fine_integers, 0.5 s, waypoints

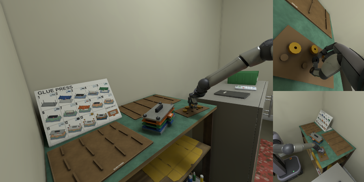R 549 -334 22, 0 0 -100, 87 -49 0, 8, tips 15 24 90, 15 52 91, 5 36 58, -8 34 52. Base. Camera 155 427 366, 77 -59 -24, -62 -78 -10
54895,-33423,2215,-27117,-15793,47,777,1484,2389,9030,1522,5202,9149,527,3650,5839,-821,3376,5237,0,0,0

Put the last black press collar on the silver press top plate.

57930,-23686,8635,-24359,-19782,60,0,1485,2845,8886,1555,4826,8990,527,3649,5571,-820,3480,4884,8,-4,0
